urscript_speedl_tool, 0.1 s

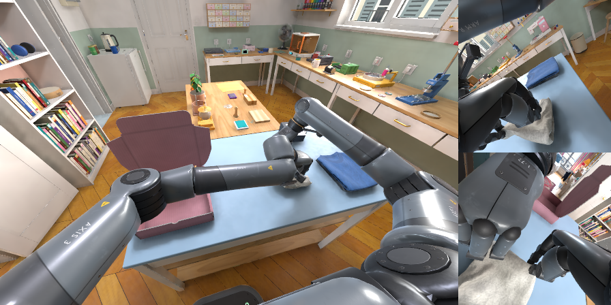R 218 465 474, 13 99 3, -97 13 -20, 0, tips 13 39 123, 24 51 125, 6 45 63, -13 42 57. L 262 461 369, 15 99 6, -84 16 -51, 0, tips 16 -42 123, 24 -52 125, 6 -51 125, -13 -51 121. Base. Head -14 43. Camera 578, 0 68 73, 100 0 0

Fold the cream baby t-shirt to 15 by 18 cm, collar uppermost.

speedl(in_tool([-0.007, -0.026, -0.036, -0.11, 0.03, 0.03]), a=5) # right
rq_move(255) # right
set_thumb([0.000, 0.000, 0.000]) # right
set_index([0.000, 0.000, 0.000]) # right
set_middle([0.000, 0.000, 0.000]) # right
set_ring([0.000, 0.000, 0.000]) # right
speedl(in_tool([0.015, -0.019, -0.042, -0.17, -0.03, 0.04]), a=5) # left
rq_move(255) # left
set_thumb([0.000, 0.000, 0.000]) # left
set_index([0.000, 0.000, 0.000]) # left
set_middle([0.000, 0.000, 0.000]) # left
set_ring([0.000, 0.000, 0.000]) # left
set_base([0.000, 0.000, 0.00])
set_head([0.00, 0.00])
